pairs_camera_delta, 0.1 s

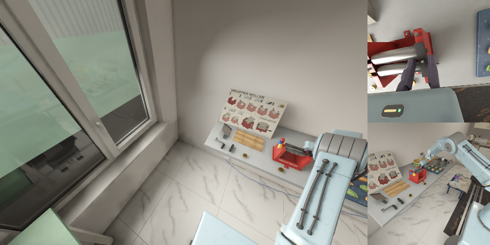R 770 175 726, 23 38 90, 87 34 -37, 27. Base. Camera 750, 0 -74 -67

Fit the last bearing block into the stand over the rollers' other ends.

position x=-8 y=-6 z=-18 | base forward=+0 left=+0 turn_left=+0.0
